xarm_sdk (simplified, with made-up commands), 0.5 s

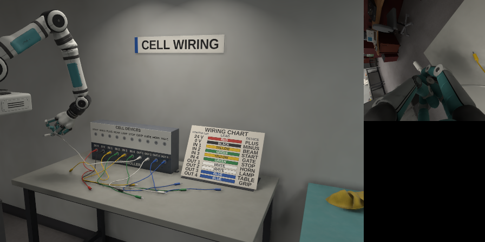R 394 42 244, -25 65 -71, -33 -75 -57, 16, tips 0 28 98, 5 -4 142, -7 -11 122, -6 3 142, -26 -8 109. Base. Camera -724 -1243 643, 89 42 -20, 43 -90 1
arm.set_servo_cartesian([393.7, 41.7, 244.3, -141.4, 24.1, -5.9])
arm.set_gripper_position(87)
arm.move_thumb(0.0, 28.3, 98.1)
arm.move_index(4.7, -4.4, 141.6)
arm.move_middle(-7.2, -11.0, 121.6)
arm.move_ring(-6.0, 3.1, 141.7)
arm.move_little(-25.6, -8.3, 108.5)
base.move(0.0, 0.0, 0.0)

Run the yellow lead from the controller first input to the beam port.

arm.set_servo_cartesian([389.2, 18.8, 311.7, -141.2, 24.5, -11.9])
arm.set_gripper_position(82)
arm.move_thumb(0.0, 27.6, 99.9)
arm.move_index(-4.5, 0.7, 134.4)
arm.move_middle(-9.3, -13.1, 118.3)
arm.move_ring(1.8, -3.0, 135.5)
arm.move_little(-25.7, -8.3, 108.5)
